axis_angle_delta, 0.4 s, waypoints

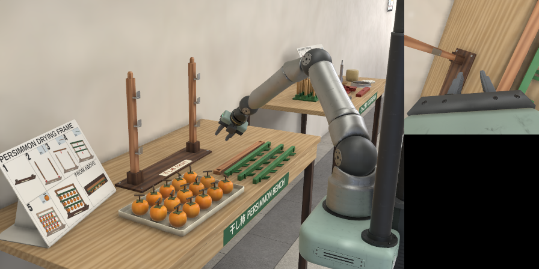R 675 -392 116, 65 -26 -71, -73 -46 -51, 39. Base. Camera -226 1328 714, 48 -83 -29, -86 -50 0

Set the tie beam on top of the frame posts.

position: -2.9 1.0 -2.6; rotation: 0.52 0.75 -0.41 25.6
base: 0.0 0.0 0.0
